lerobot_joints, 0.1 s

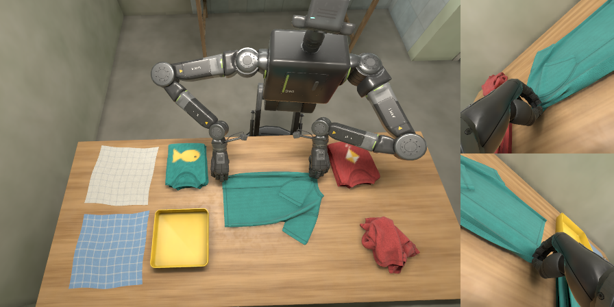R joints 60 82 -89 134 17 -49 75, 381 -288 22, 13 2 -99, 98 12 14, 0, tips 18 48 121, 21 61 126, 4 55 124, -12 52 122, -27 54 109. L joints 81 30 -117 139 20 -102 121, 334 98 23, 14 2 -99, -98 -11 -14, 0, tips 15 -46 122, 18 -60 125, 5 -57 125, -13 -53 122, -28 -56 109. Torso joints 268. Base. Camera 758 -221 1074, -42 -4 -91, -9 100 -1
{"right_j1.pos": 59.7, "right_j2.pos": 81.6, "right_j3.pos": -88.7, "right_j4.pos": 133.9, "right_j5.pos": 17.2, "right_j6.pos": -48.8, "right_j7.pos": 74.6, "right_grip.pos": 0, "right_thumb_x.pos": 17.9, "right_thumb_y.pos": 47.9, "right_thumb_z.pos": 121.1, "right_index_x.pos": 21.1, "right_index_y.pos": 61.0, "right_index_z.pos": 126.3, "right_middle_x.pos": 4.3, "right_middle_y.pos": 55.3, "right_middle_z.pos": 124.2, "right_ring_x.pos": -12.3, "right_ring_y.pos": 51.8, "right_ring_z.pos": 121.7, "right_little_x.pos": -27.4, "right_little_y.pos": 53.7, "right_little_z.pos": 109.5, "left_j1.pos": 81.2, "left_j2.pos": 30.3, "left_j3.pos": -116.5, "left_j4.pos": 139.1, "left_j5.pos": 19.5, "left_j6.pos": -102.3, "left_j7.pos": 121.3, "left_grip.pos": 0, "left_thumb_x.pos": 15.4, "left_thumb_y.pos": -45.6, "left_thumb_z.pos": 121.5, "left_index_x.pos": 18.3, "left_index_y.pos": -60.2, "left_index_z.pos": 125.1, "left_middle_x.pos": 4.7, "left_middle_y.pos": -57.4, "left_middle_z.pos": 124.6, "left_ring_x.pos": -12.6, "left_ring_y.pos": -53.5, "left_ring_z.pos": 121.6, "left_little_x.pos": -28.0, "left_little_y.pos": -55.7, "left_little_z.pos": 109.5, "t1.pos": 267.7, "forward.pos": 0.0, "left.pos": 0.0, "turn_left.pos": 0.0}

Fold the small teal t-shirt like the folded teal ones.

{"right_j1.pos": 59.7, "right_j2.pos": 81.5, "right_j3.pos": -88.7, "right_j4.pos": 133.9, "right_j5.pos": 17.2, "right_j6.pos": -48.9, "right_j7.pos": 74.5, "right_grip.pos": 0, "right_thumb_x.pos": 19.8, "right_thumb_y.pos": 72.0, "right_thumb_z.pos": 107.2, "right_index_x.pos": 19.3, "right_index_y.pos": 38.5, "right_index_z.pos": 117.2, "right_middle_x.pos": 4.4, "right_middle_y.pos": 48.4, "right_middle_z.pos": 121.0, "right_ring_x.pos": -12.3, "right_ring_y.pos": 51.8, "right_ring_z.pos": 121.7, "right_little_x.pos": -27.4, "right_little_y.pos": 53.7, "right_little_z.pos": 109.5, "left_j1.pos": 81.2, "left_j2.pos": 30.5, "left_j3.pos": -116.6, "left_j4.pos": 138.8, "left_j5.pos": 19.4, "left_j6.pos": -101.8, "left_j7.pos": 121.1, "left_grip.pos": 1, "left_thumb_x.pos": 19.2, "left_thumb_y.pos": -69.9, "left_thumb_z.pos": 108.4, "left_index_x.pos": 20.1, "left_index_y.pos": -41.5, "left_index_z.pos": 117.9, "left_middle_x.pos": 4.4, "left_middle_y.pos": -50.0, "left_middle_z.pos": 121.2, "left_ring_x.pos": -12.6, "left_ring_y.pos": -53.8, "left_ring_z.pos": 121.6, "left_little_x.pos": -27.9, "left_little_y.pos": -56.4, "left_little_z.pos": 109.5, "t1.pos": 267.7, "forward.pos": 0.0, "left.pos": 0.0, "turn_left.pos": 0.0}
